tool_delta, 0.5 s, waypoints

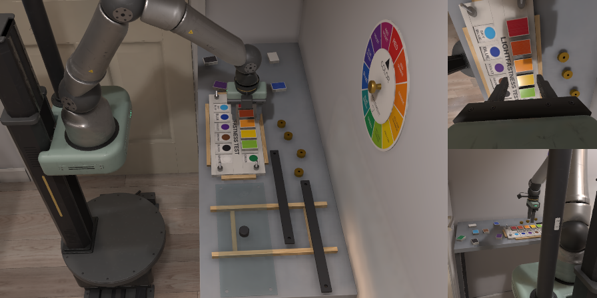R 66 1026 1026, 2 100 5, 100 -2 -1, 61. Base. Camera 1103, 0 75 66, 100 0 0

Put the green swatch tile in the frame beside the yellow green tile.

R677469508494517520500 B500500500
